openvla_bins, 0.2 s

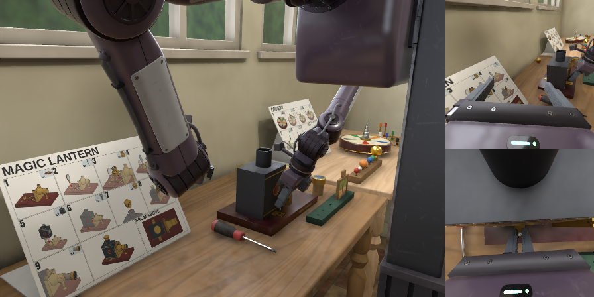R 172 160 1104, -35 82 45, 57 -20 80, 8. L -90 27 841, -2 -6 100, 96 28 3, 110. Base. Camera 1292, 2 -97 -25

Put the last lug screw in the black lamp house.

128 130 129 128 128 128 0 128 128 128 128 128 128 255 128 128 128
